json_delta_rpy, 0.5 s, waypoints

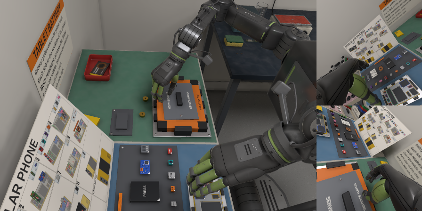R 487 -115 77, -1 -1 -100, 77 63 -1, 31, tips 15 24 124, 24 70 126, 6 69 126, -10 40 65, -22 40 58. L 409 295 248, 0 0 -100, -100 0 0, 96, tips 15 12 123, 21 -106 124, 4 -106 125, -13 -107 122, -28 -104 102. Base. Camera 575 534 710, -7 -68 -73, -100 3 7

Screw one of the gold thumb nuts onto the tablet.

{"right": {"position": {"x": 66.5, "y": 23.3, "z": -5.0}, "rotation": {"roll": 0.6, "pitch": -0.1, "yaw": 43.7}, "thumb": {"thumb_x": 0.0, "thumb_y": 0.2, "thumb_z": 0.2}, "index": {"index_x": 0.0, "index_y": -0.1, "index_z": 0.0}, "middle": {"middle_x": 0.0, "middle_y": -0.1, "middle_z": 0.0}, "ring": {"ring_x": 0.0, "ring_y": 0.0, "ring_z": 0.8}, "little": {"little_x": 0.6, "little_y": -1.1, "little_z": 1.6}}, "left": {"position": {"x": -0.2, "y": 0.3, "z": -0.1}}}
